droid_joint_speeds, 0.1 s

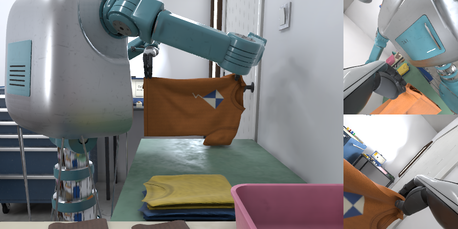R joints 59 53 -46 89 94 -39 -27, 611 -233 1073, 35 35 -87, 64 58 50, 0, tips 15 42 122, 21 56 125, 5 57 124. L joints 68 21 -52 97 112 -95 -57, 353 25 1078, -17 -16 -97, 66 72 -23, 0, tips 13 -44 122, 21 -55 124, 5 -54 125. Torso joints 347. Base. Camera -451 -872 1097, 72 68 -15, 69 -73 1

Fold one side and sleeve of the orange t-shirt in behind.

[0.37, -0.33, -0.08, -0.31, -0.19, -0.19, 0.16, 1.00, 0.000, 0.000, 0.000, 0.000, 0.000, 0.000, 0.000, 0.000, 0.000, 0.14, 0.02, 0.17, -0.39, 0.28, -0.30, -0.22, 1.00, 0.000, 0.000, 0.000, 0.000, 0.000, 0.000, 0.000, 0.000, 0.000, 0.000, 0.000, 0.000, 0.00]
